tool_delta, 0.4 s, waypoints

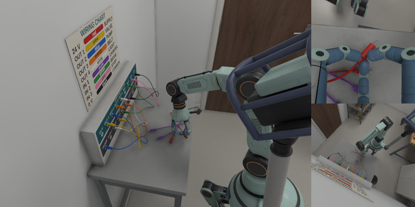R 129 784 690, 16 92 -34, -57 -20 -80, 9, tips 0 -12 132, 14 8 130, -8 6 132. Base. Camera 829, -1 64 77, 100 2 0

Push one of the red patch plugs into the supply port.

R509511438473489536491t500504497i499499500m505493495 B500500500
